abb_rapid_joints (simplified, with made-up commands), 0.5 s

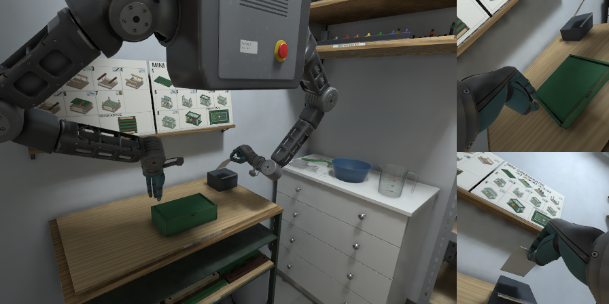R joints 3 58 -80 94 86 84 -28, 351 -304 1081, 88 10 -47, 48 -9 87, 0, tips 16 41 123, 18 51 124, 6 45 64, -10 42 56. L joints 32 51 -101 123 -16 -60 85, 274 104 1037, 2 -1 -100, -93 37 -2, 8, tips 15 -35 125, 21 -58 125, 4 -58 126, -13 -59 122. Torso joints 697. Base. Camera -505 443 1446, 73 -62 -29, -64 -77 2
T_ROB_R: MoveAbsJ [3.2,58.3,-80.4,94.3,86.3,83.9,-27.9], v10, fine, tool0;
T_ROB_R: g_MoveTo 0.0;
T_ROB_R: Set_thumb [15.6,40.7,123.2];
T_ROB_R: Set_index [17.5,51.4,124.5];
T_ROB_R: Set_middle [6.2,44.7,63.7];
T_ROB_R: Set_ring [-10.0,42.3,56.0];
T_ROB_L: MoveAbsJ [32.1,50.7,-100.8,122.7,-16.0,-60.3,84.8], v10, fine, tool0;
T_ROB_L: g_MoveTo 7.8;
T_ROB_L: Set_thumb [14.8,-35.4,124.5];
T_ROB_L: Set_index [20.9,-58.4,125.2];
T_ROB_L: Set_middle [4.2,-58.0,125.5];
T_ROB_L: Set_ring [-12.7,-58.9,121.6];
Set_torso [697.1];
Set_base [0.0,0.0,0.0];

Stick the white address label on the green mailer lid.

T_ROB_R: MoveAbsJ [9.2,61.9,-87.4,94.1,71.5,75.0,-19.0], v100, fine, tool0;
T_ROB_R: g_MoveTo 0.1;
T_ROB_R: Set_thumb [16.2,48.4,120.2];
T_ROB_R: Set_index [18.7,42.6,120.7];
T_ROB_R: Set_middle [6.2,44.7,63.5];
T_ROB_R: Set_ring [-9.9,42.0,56.2];
T_ROB_L: MoveAbsJ [32.1,50.7,-100.8,122.6,-16.0,-60.2,84.9], v10, fine, tool0;
T_ROB_L: g_MoveTo 7.7;
T_ROB_L: Set_thumb [14.6,-35.6,124.4];
T_ROB_L: Set_index [20.9,-58.5,125.9];
T_ROB_L: Set_middle [4.3,-58.2,125.6];
T_ROB_L: Set_ring [-12.8,-59.1,121.7];
Set_base [0.0,-0.2,0.0];
